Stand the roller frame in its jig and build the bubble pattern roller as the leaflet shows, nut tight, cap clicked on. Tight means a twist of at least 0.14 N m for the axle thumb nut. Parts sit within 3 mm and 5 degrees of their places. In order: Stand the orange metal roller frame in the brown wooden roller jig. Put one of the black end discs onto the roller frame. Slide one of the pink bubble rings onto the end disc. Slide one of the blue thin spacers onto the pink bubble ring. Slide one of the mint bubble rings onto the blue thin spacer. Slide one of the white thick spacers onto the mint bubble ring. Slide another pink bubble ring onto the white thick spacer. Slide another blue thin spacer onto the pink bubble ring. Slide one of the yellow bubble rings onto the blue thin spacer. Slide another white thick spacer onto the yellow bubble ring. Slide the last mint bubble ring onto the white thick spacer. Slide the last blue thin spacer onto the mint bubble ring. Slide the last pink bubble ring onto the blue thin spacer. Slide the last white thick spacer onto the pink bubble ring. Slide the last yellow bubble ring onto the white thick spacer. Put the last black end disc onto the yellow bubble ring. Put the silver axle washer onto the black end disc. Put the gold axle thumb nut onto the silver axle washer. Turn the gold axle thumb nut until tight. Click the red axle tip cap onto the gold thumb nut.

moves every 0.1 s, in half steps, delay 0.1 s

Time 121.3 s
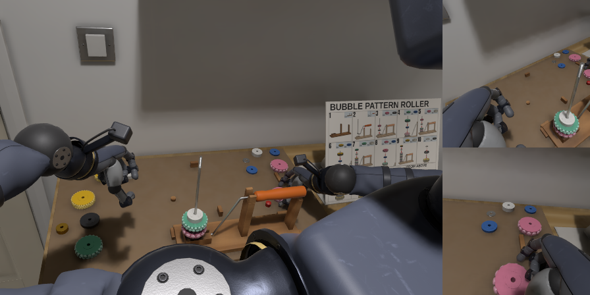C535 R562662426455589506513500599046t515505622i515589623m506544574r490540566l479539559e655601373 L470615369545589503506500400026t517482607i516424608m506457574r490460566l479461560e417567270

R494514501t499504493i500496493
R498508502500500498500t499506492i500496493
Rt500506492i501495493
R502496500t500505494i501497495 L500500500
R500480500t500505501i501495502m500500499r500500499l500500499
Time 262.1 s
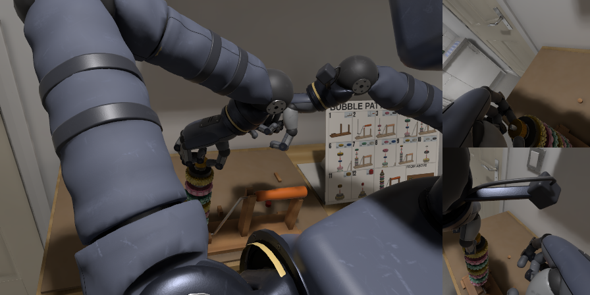C535 R531597390470589466425500566018t517523607i517570608m506543574r490541565l479539560e642576390 L500605379500600500596500472010t518471606i518436607m506457569r490460562l479460556e460524339

L498502502500608500500
L500502500500608500500m500500497r500499497l500499498e414520430
L500502502500608498500
L500502502500604498500e422538423
L500502502500600500500m500499498r499499499l500499498
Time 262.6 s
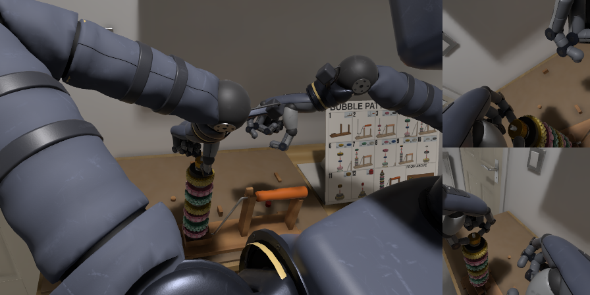C535 R531596390470589466425500566018t517523607i517570608m506543574r490541565l479539560e642576390 L500605380500600500530500405010t518471607i518436608m506457565r490459558l479459553e439528323

L502502500500590500500e462518445
L502502500498578500500
L502502502498570498500m500499499r500499499
L502502502500570498500e476544489
L500502502500570498500
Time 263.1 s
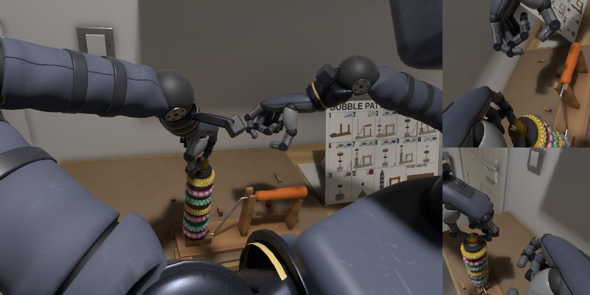C535 R531597390470589466425500566018t517523607i517570608m506543574r490541565l479539560e642576390 L500605380500600500453499412011t518471607i518436608m506455563r490458556l478458551e429534310

L500502500500570500500
L502502500500576500500
L502502500498584500500
L502502500498590500500
L502502498500600500500e526536564
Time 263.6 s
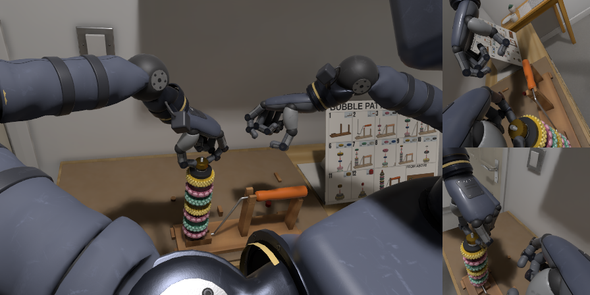C535 R531596390470589466425500566018t517523607i517570608m506543574r490541565l479539560e642576390 L500605380500600500408500460011t518471607i518436608m506455562r490458556l478458551e426548314

L502502498500606500500
L502502498500610500500
L502502498500610502500e561514584
L502502498500610502500
L501502496500610502500e569498571
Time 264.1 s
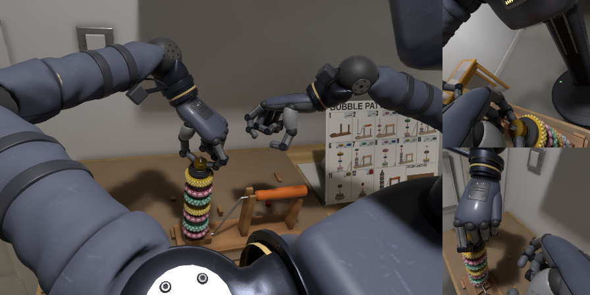C535 R531596390470589466425500566018t517523607i517570608m506543574r490541565l479539560e642576390 L501605380501600501414500552011t518471607i518436608m506455562r490458556l478458551e436555333

L499502496500610502500
L498502498499598504500e560486547
L500502500499558504500
hold
hold
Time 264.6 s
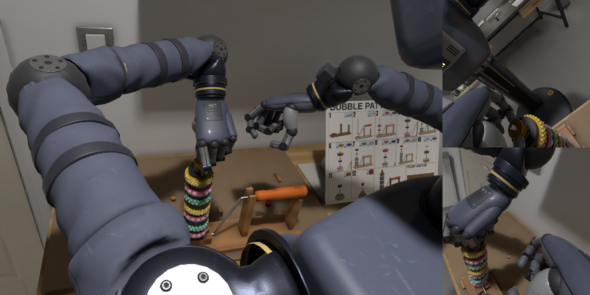C535 R531596390470589466425500566018t517523607i517570608m506543574r490541565l479539560e642576390 L502605379500600500482500598011t518471607i518436608m506455562r490458556l478458551e450554346

L496500499500500500500t500490496i502512494r500499500
Lt500495498i501506498
Lt500501500i500499500r500501500
Lt500502500i500498500r500501500
Lt500504501i500497500
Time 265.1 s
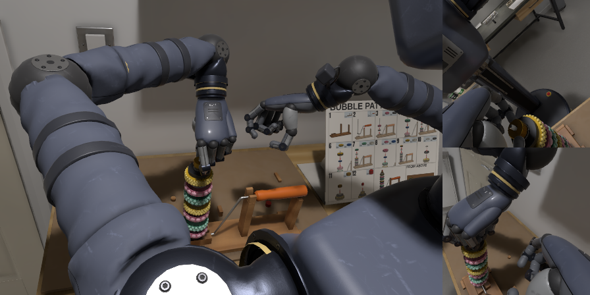C535 R531597390470589466425500566018t517523607i517570608m506543574r490541565l479539560e642576390 L501605380500600500483500599011t518471607i518436608m506455562r490457556l478458551e450554347

Lt500505501i500497500
Lt499504500i499496500m500501504r500501502l500501501
Lt499501499m500501506r500501506l500502505
L500500500500498500500m500500506r500501506l500501504
L500500500500468500500m500500506l501502504e482498486
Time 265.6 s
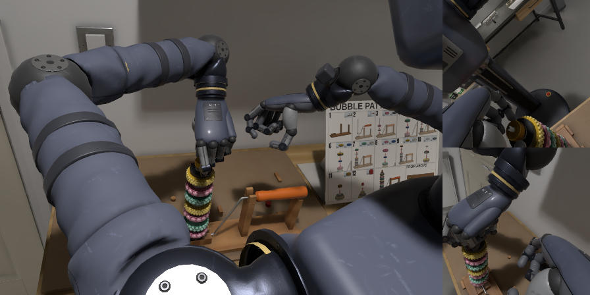C535 R531597390470589466425500566018t517523607i517570608m506543574r490541565l479539560e642576390 L501606379500600500483500599019t517477607i517430608m506456566r490459559l478460552e450554347

L500500500500426500500m500500505r500500502l501501504
L498500502500398500500m500501504r500500502l501500504e441498449
L498500502500392500500r500500502
L498498502500390500500m500500502r500500502e435488428
L498498502502390500500m500500501r500500502l500500501
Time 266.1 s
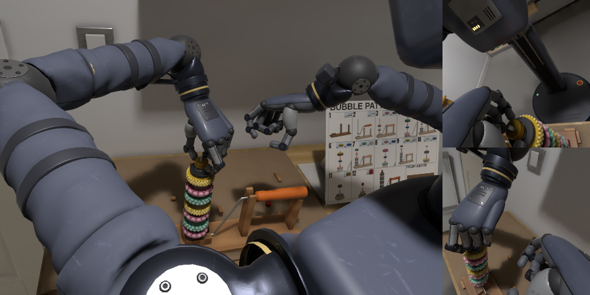C535 R531597390470589466425500566018t517523607i517570608m506543574r490541565l479539560e642576390 L501606380499600499427500568018t517476607i517430608m506457573r490460564l479461559e440554337

L498498502502390500500
L498500500502390498500e451474417
L498498500502394498500
L498498498502400498500e482448435
L500498498502410498500e500432451
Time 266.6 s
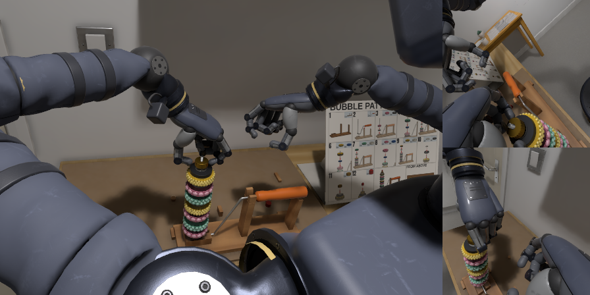C535 R531596390470589466425500566018t517523607i517570608m506543574r490541565l479539560e642575390 L500606380499600499403499476018t517476607i517430608m506456574r490460566l479461560e427547317

L502498500502424498500
L500498500500434500500e522428482
L498500498500436500500e524442491
L498500498500436500500e513474498
L500500498500434500500e500510512
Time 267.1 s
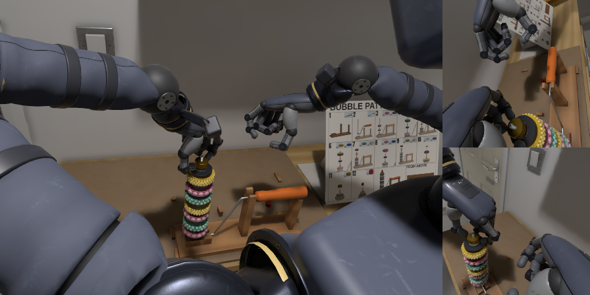C535 R531597390470589466425500566018t517523607i517570608m506543574r490541565l479539560e642576390 L500606380500600500441500419018t517476607i517430608m506456574r490460566l479461560e430530309

L500498500502434500500e500520522
L498498502502424500500
L500500500500412500500
L502498498500402500500
L502498498500394502500e578462579
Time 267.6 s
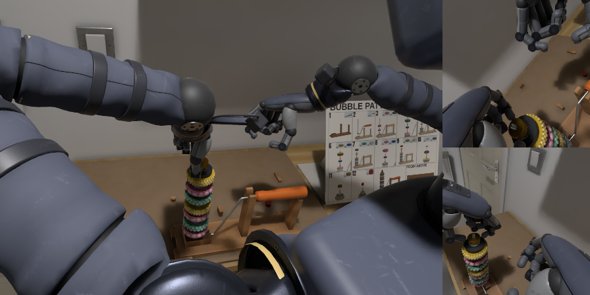C535 R531596390470589466425500566018t517523607i517570608m506543574r490541565l479539560e642576390 L499606380500600500504500400018t517476607i517430608m506456574r490460566l479461560e434531317

L500500498500390502500
L500500498500390502500e593474576
L503502496498390502500
L503500496498390502500e578496558
L503502496498410502500
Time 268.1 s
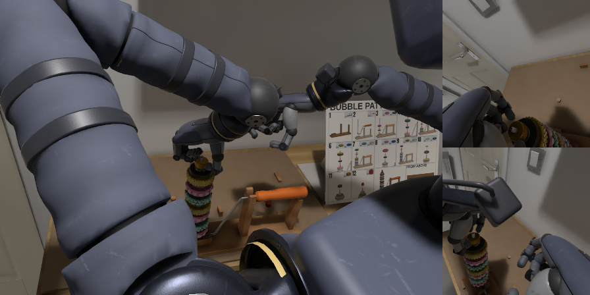C535 R531596390470589466425500566018t517523607i517570608m506543574r490541565l479539560e642576390 L500605379500600501585500448018t517476607i517430608m506456574r490460566l479461560e454524336

L502500498498452500500
hold
L498500498
L498500498500500500500
hold
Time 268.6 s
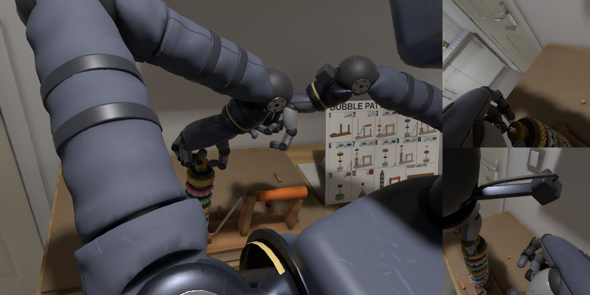C535 R531597390470589466425500566018t517523607i517570608m506543574r490541565l479539560e642576390 L500606379500600500599500486018t517476607i517430608m506456574r490460566l479461560e461525341

hold
Lt501495500i501505500
hold
Lt501497500i501506500
Lt499502500
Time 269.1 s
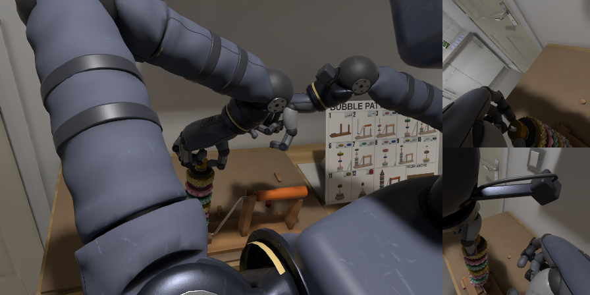C535 R531597390470589466425500566018t517523607i517570608m506543574r490541565l479539560e642576390 L500606379500600500599500486014t517474607i518434608m506457574r490460566l479461560e462525341

Lt499499499i500503498m500500499r500500499l500500499
Lt500494497i501505497m500500497r500500497l500500497
Lt501491496i501507496l501500497
Lt501492497m500500497r500500497
L500500500500520500500t501490497i502509497m500500497r500500497l501499498
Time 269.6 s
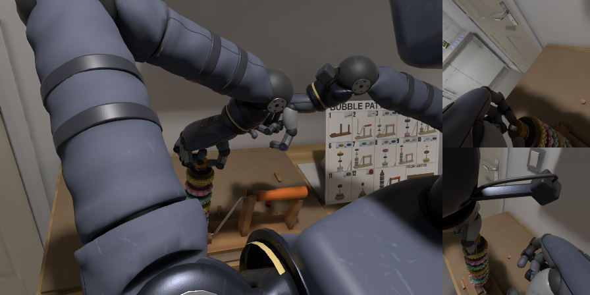C535 R531597390470589466425500566018t517523607i517570608m506543574r490541565l479539560e642576390 L500606379500600500599500486011t517472606i518436607m506456572r490460563l479461557e462525342

L498500500500562500500i502510496m500500497l500500498
L496500501500594500500m500500497r500500497l500500498e444496456
L496502499500608500500t501489495i502512494m500500497l500500498
L498502502500610500500t501488495i502513494m500500497r500499497l500499498e418514433
L500502502500608500500t500488495m500500497l500499498
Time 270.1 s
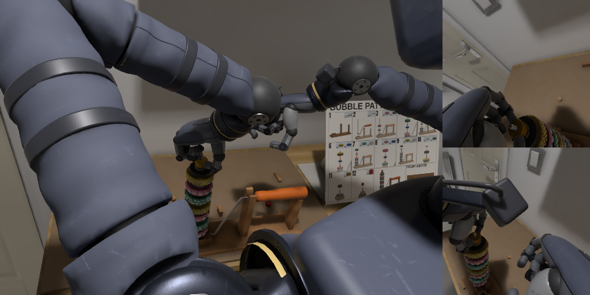C535 R531597390470589466425500566018t517523607i517570608m506543574r490541565l479539560e642576390 L500606379500600500575500433010t518471606i518436608m506456567r490460560l479460554e451525333

L502502502500606498500m500500497r500499498l500499498e416534422
L502502502500604498500m500499498l500499498
L502502502500598500500r499499499e444528434
L500502502500586500500e467516451
L502502500498576500500
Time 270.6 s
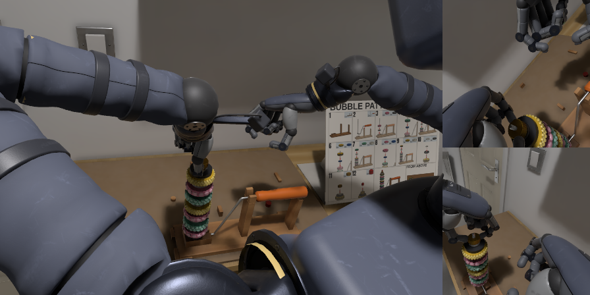C535 R531596390470589466425500566018t517523607i517570608m506543574r490541565l479539560e642576390 L500605380500600500488500401011t518471607i518436608m506456563r490458557l478459551e432532314

L502502500498570500500r500499499
L502502502500568498500e479544494
L502502502500570498500e475572505
L502502502498572500500e478588518
L502502500498580500500e487602532
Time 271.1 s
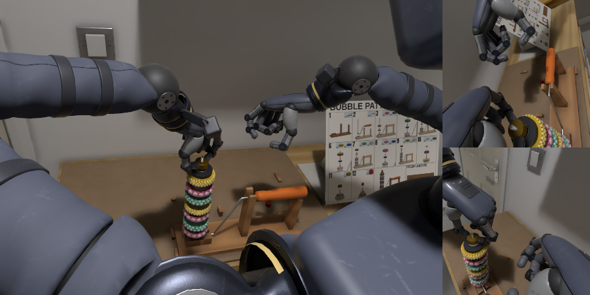C535 R531596390470589466425500566018t517523607i517570608m506543574r490541565l479539560e642576390 L500605380500600500430500429011t518471607i518436608m506455563r490457556l478459551e426541310

L500502500498590500500e503590545
L500502498498600500500
L502502498498606500500
L504502499498610500500e549522581
L504502499498612500500
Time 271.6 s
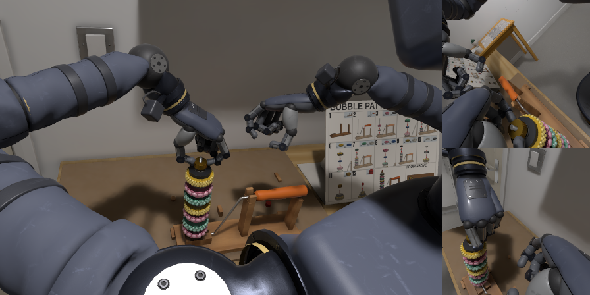C535 R531596390470589466425500566018t517523607i517570608m506543574r490541565l479539560e642576390 L501605380500600500400500504011t518471607i518436608m506455563r490457556l478459551e428560323

L502502498500612500500e564498578
L501502496500610502500e571486575
L501502496500610502500
L501502496500608502500e567470554
L498502498497578504500e549456532
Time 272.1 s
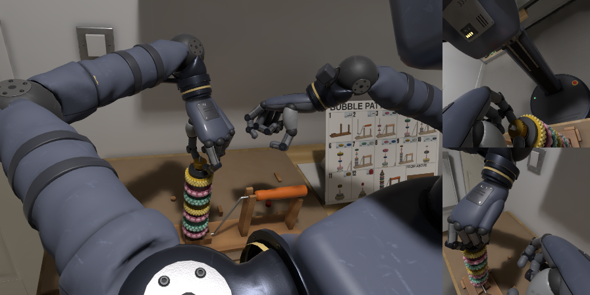C535 R531597390470589466425500566018t517523607i517570608m506543574r490541565l479539560e642576390 L501606380501600501450500586011t518471607i518436608m506455563r490457556l478459551e444561342

L498502500499536504500
hold
hold
hold
hold
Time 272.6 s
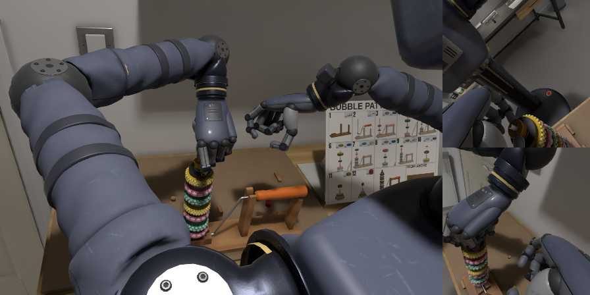C535 R531596390470589466425500566018t517523607i517570608m506543574r490541565l479539560e642576390 L501606379501600500483500599011t518471607i518436608m506455563r490457556l478459551e450555347

Lt500489496i502512495
Lt500495498i501505498
Lt500501500i500499500
Lt500502500i500498500
L498500500t500504501i500497500
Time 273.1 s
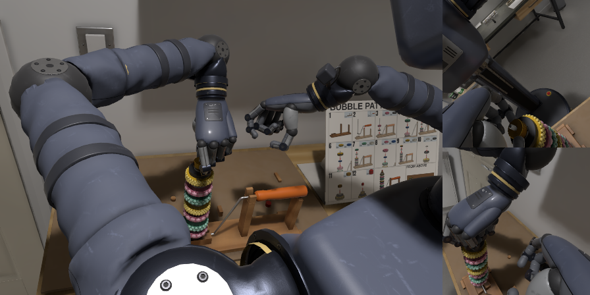C535 R531596390470589466425500566018t517523607i517570608m506543574r490541565l479539560e642576390 L501606380501600500483500598011t518471607i518435608m506455563r490457556l478459551e450555347

Lt500505501i500497500
Lt500504500i500497500
Lt499501499i499497500m500501504r500500503l500500502
Lm500500506r500501504l500501503
L500500500500468500500m500500506r500502507l501502506
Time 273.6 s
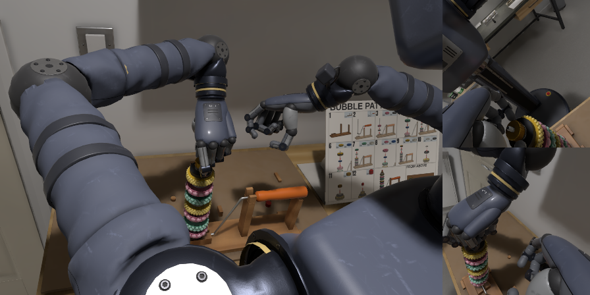C535 R531596390470589466425500566018t517523607i517570608m506543574r490541565l479539560e642576390 L501606379500600500483500598019t517477607i517431608m506456564r490457557l478459551e450555347

L500500502500426500500m500500506e460498467
L498500502500398500500m500501505r500499503l500500503
L498500502500390500500r500500502l500500502e435496438
L498500500500390500500m500500502r500500502l500500502
L498498500500390498500e436492422
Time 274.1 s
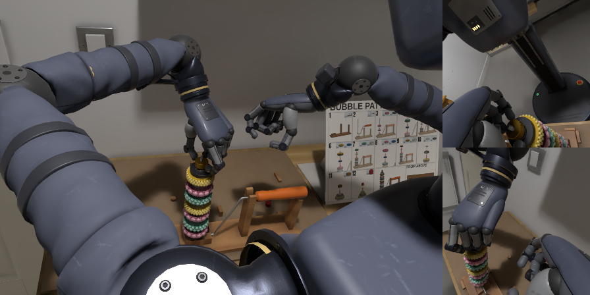C535 R531596390470589466425500566018t517523607i517570608m506543574r490541565l479539560e642576390 L501606380499600500427500568018t517476606i517430608m506457573r490459564l478460558e440555337

L500498502502390498500r500501501
L498500502502390500500r500501501e453474419
L498500500502398498500
L498498498502406498500e482446437
L500498498502414498500
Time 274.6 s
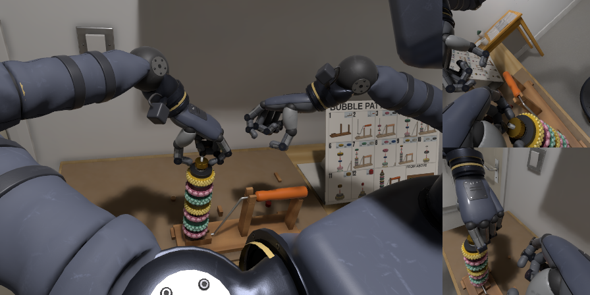C535 R531596390470589466425500566018t517523607i517570608m506543574r490541565l479539560e642576390 L500606380499600500403499477018t517476606i517430608m506456574r490460566l478460559e427550317

L500498500500422500500
L500500498500430500500e514440480
L498500498500434500500e516452491
L498500498500432500500e512474500
L498500500500428500500
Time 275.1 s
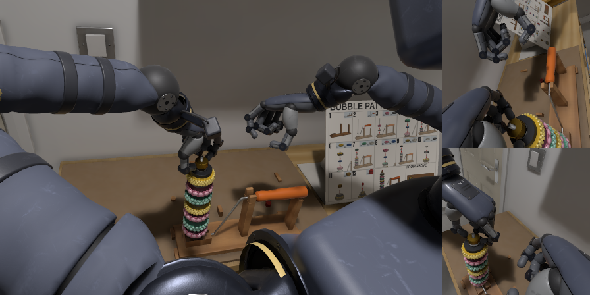C535 R531596390470589466425500566018t517523607i517570608m506543574r490541565l479539560e642576390 L500606380500600500440500420018t517476606i517430608m506456574r490460566l478460559e428535310

L500498500502424500500
L500498500502416500500
L500500500500408500500
L502500500500398500500e571460573
L502500498500392502500
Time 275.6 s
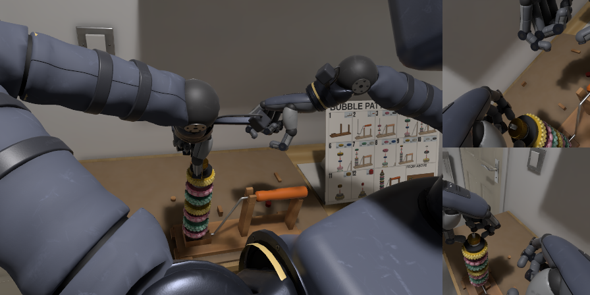C535 R531596390470589466425500566018t517523607i517570608m506543574r490541565l479539560e642576390 L499606380500600500509500400018t517476606i517430608m506456574r490460566l478460559e435530318

L502498498500390502500e592466580
L503500496498390502500
L501500496498390502500e583492564
L501502496498392502500
L503502496498422502500
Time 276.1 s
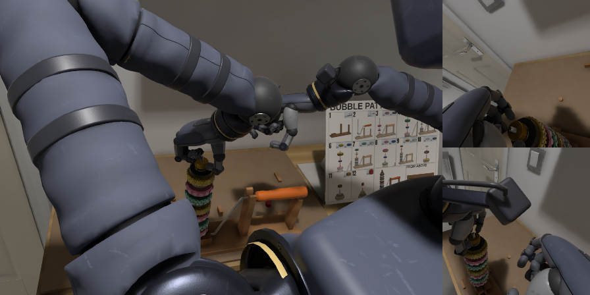C535 R531597390470589466425500566018t517523607i517570608m506543574r490541565l479539560e642576390 L500606379500600500588500453018t516476606i517430608m506456574r490460566l478460559e456523337

L503500496498464500500
L500500498
hold
Lt500498500i500502500
Lt501495500i501505500
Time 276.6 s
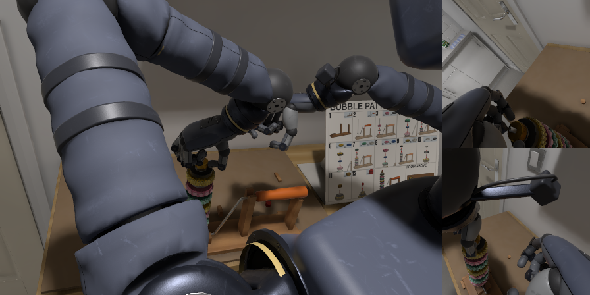C535 R531596390470589466425500566018t517523607i517570608m506543574r490541565l479539560e642576390 L500606379500600500599500486018t516476606i517430608m506456574r490460566l478460559e462524341

Lt501500500i501505500
Lt500501500i501505500
Li500501500
Lt500496499i500504498m500500499r500500499
Lt501490497i501508496m500500497r500500497l501500498
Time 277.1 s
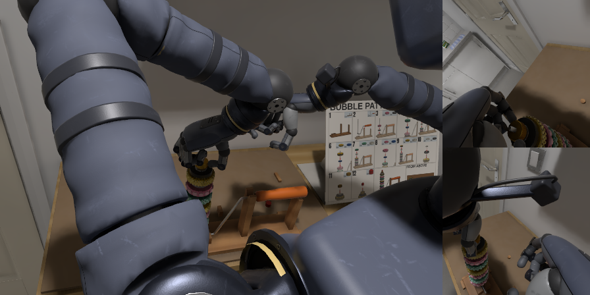C535 R531596390470589466425500566018t517523607i517570608m506543574r490541565l479539560e642576390 L500606379500600500599500486015t517476606i518436608m506456574r490460566l478460559e462524341

Lt501486495i502511494
L500500500500502500500i502510495m500500497r500500497l501500497
L498500500500532500500t501487495i502511495m500500497r500500497
L498500502500574500500i502512495m500500497r500500497l500500498e462490468
L496500501500600500500m500500497r500500497l500500498
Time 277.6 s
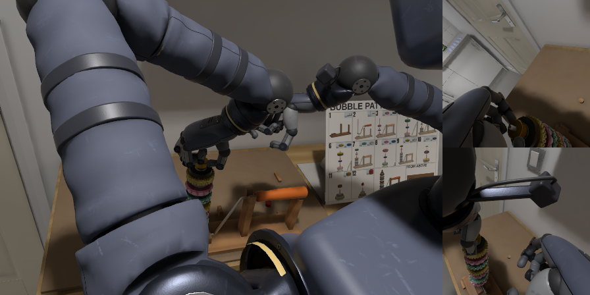C535 R531597390470589466425500566018t517523607i517570608m506543574r490541565l479539560e642576390 L500606379500600500597500477011t518472606i518437607m506456570r490460562l479460556e461524340

L496502499500608500500m500500497r500500497l500500498
L498502500500610498500e412518431
L500502502500610498500t500489495m500500497r500499498l500499498
L500502502500606500500e416536422
L500502502500602500500
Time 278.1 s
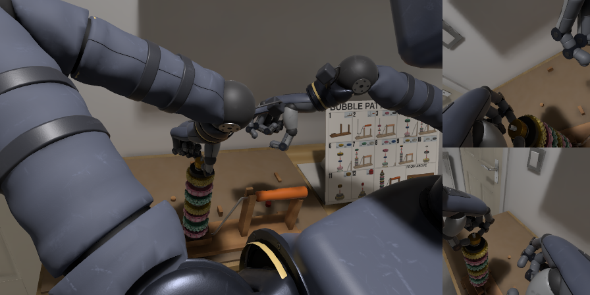C535 R531596390470589466425500566018t517523607i517570608m506543574r490541565l479539560e642576390 L500606380500600499537500407010t518471607i518436608m506456566r490460558l479460553e441526324

L500502502500594498500m500499498r499499499l500499499e452522435
L500502502500582498500
L500502500500572498500
L502502500498568498500r500498499
L502502502498568498500e474554497
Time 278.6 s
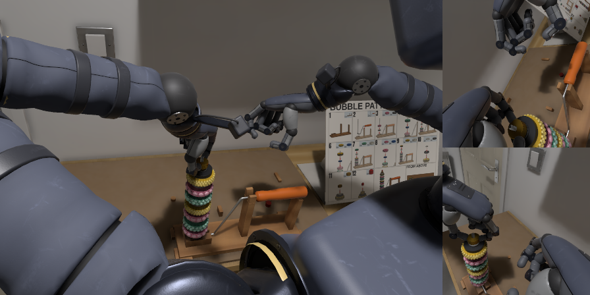C535 R531596390470589466425500566018t517523607i517570608m506543574r490541565l479539560e642576390 L500606380499600500458500409011t518471607i518436608m506455563r490459557l478458552e429533310

L502502502500568498500e474580509
L500502502500570500500e476590516
L500502500498576500500
L502502500498584500500
L502502500498594500500
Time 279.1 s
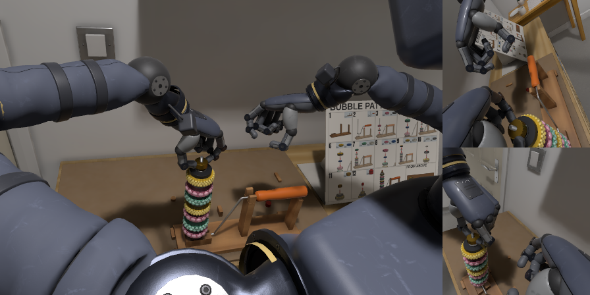C535 R531596390470589466425500566018t517523607i517570608m506543574r490541565l479539560e642576390 L500606380500600500412500452011t518471607i518436608m506455563r490457556l478458551e424550313

L502502498500602500500e535526570
L502502498500608500500
L502502498500610500500
L502502498498610500500e563512582
L502502498498610502500
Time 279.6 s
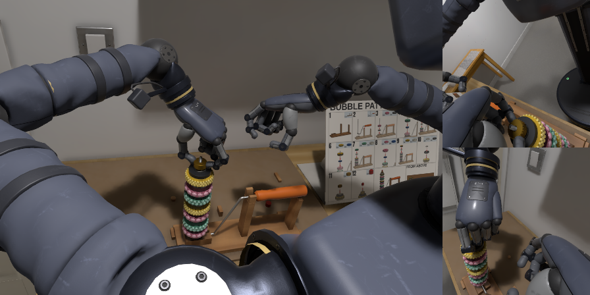C535 R531597390470589466425500566018t517523607i517570608m506543574r490541565l479539560e642576390 L501606380501600501409500541011t518471607i518436608m506455563r490457556l478458551e433558330

L500502498500610502500e572496569
L500502498502610502500e567480554
L498502498500582502500e552470537
L498502500499538504500
hold
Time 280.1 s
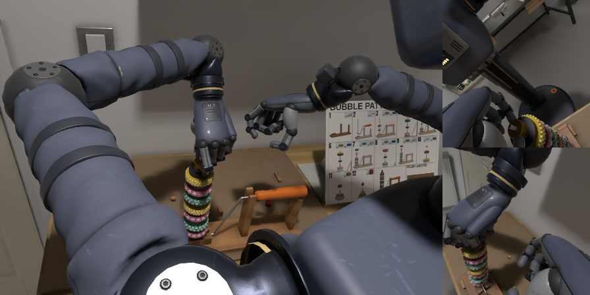C535 R531596390470589466425500566018t517523607i517570608m506543574r490541565l479539560e642576390 L502606379501600500479501598011t518471607i518436608m506455563r490457556l478458551e449555346

hold
L498502500500500500500
hold
hold
hold
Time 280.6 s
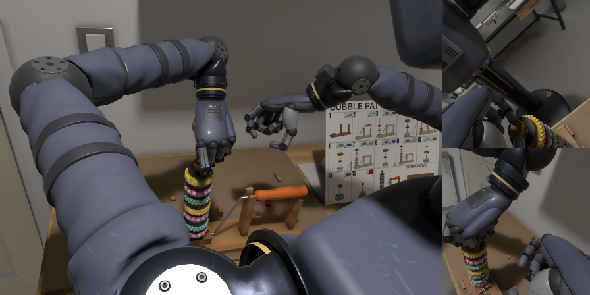C535 R531596390470589466425500566018t517523607i517570608m506543574r490541565l479539560e642576390 L501606379500600499482501598011t518471607i518436608m506455563r490457556l478458551e450555347

hold
Lt499492496i502510495
Lt500497499i501504499
Lt500501500i500499500
Lt500503500i500498500
Lt500504500i500497500
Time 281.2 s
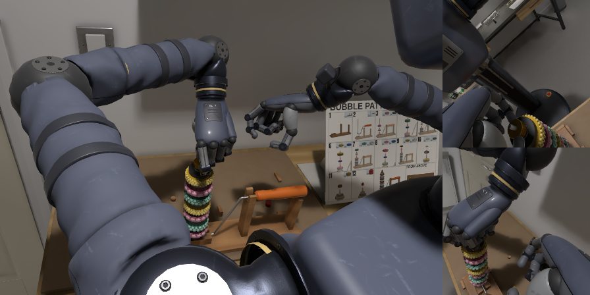C535 R531597390470589466425500566018t517523607i517570608m506543574r490541565l479539560e642576390 L501606379500600499482501598011t518472607i518436608m506455563r490457556l478458551e450555347

Lt499505500i499496500
Lt499503500i499496500m500501505r500501502l500501502
Lm500502507r500502506l501502505
L500498500500494500500t500499500m500502507r500501504l500501504
L500498500500456500500m500500506
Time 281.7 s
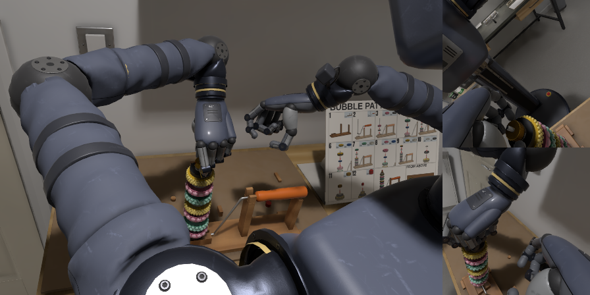C535 R531596390470589466425500566018t517523607i517570608m506543574r490541565l479539560e642576390 L501606379500600499482501598019t517477607i517430608m506457567r490458559l478460554e450555347

L500500502502416500500m500499505r500500502l500500502e453500462
L498500502502394500500
L498498502500390500500r500500502e434494434
L498500500500390498500r500500502l500500502
L498498502500390498500r500500502e438486420
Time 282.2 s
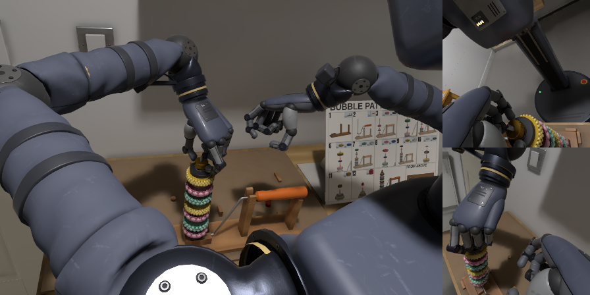C535 R531597390470589466425500566018t517523607i517570608m506543574r490541565l479539560e642576390 L501606380499600500423500564018t517476607i517430608m506456574r490459563l478460557e439555336

L498498502500390500500r500500502
L498498500502392500500l501501501e457470420
L498500498502400498500r500501501
L500498500502406498500r500501501e485446442
L500498500502416498500e500434457
